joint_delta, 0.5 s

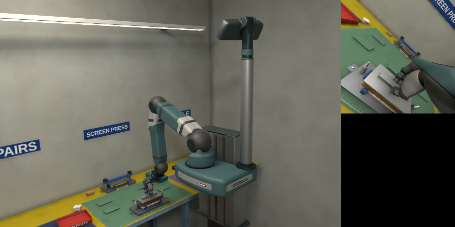R joints 91 59 128 -45 1, 69 -427 76, 1 -3 -100, -2 -100 3, 11, tips 15 33 124, 21 59 126, 4 60 125. Torso joints 873. Base. Camera 939 866 871, -62 -76 -19, -77 64 -4

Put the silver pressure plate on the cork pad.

R501530482489499489t504520493i499486495m501494497 B500500500
